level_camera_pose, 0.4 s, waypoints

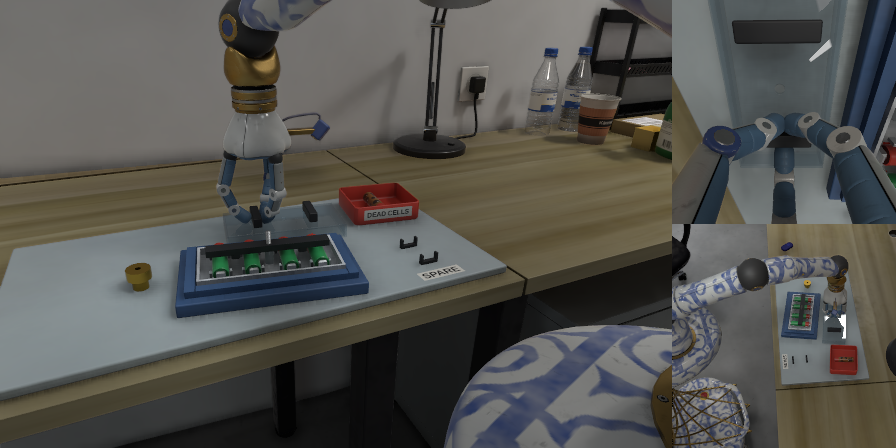R -105 276 654, 1 100 1, -26 1 -97, 10, tips 0 -7 148, 7 4 148, -21 12 147. Base. Camera 326, 0 41 91, 100 -1 0
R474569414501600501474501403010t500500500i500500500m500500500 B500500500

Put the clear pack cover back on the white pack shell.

R474568413501600501474501403011t500522486i475485480m525486486
